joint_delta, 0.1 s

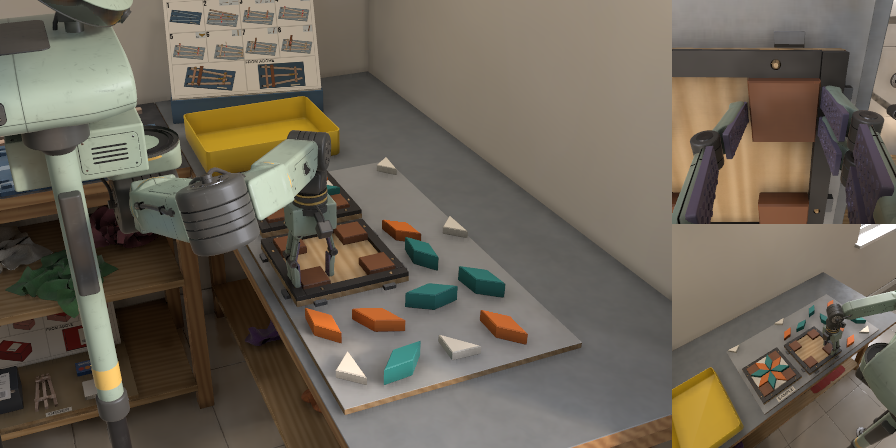R joints 87 110 -83 144 -72 79 146, 502 -58 54, 0 0 -100, -100 -1 0, 58. Torso joints 618. Base. Camera 88 -1290 886, 31 81 -49, 93 -36 -1

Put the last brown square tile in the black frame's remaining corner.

R500500500500500500500511 B500500500
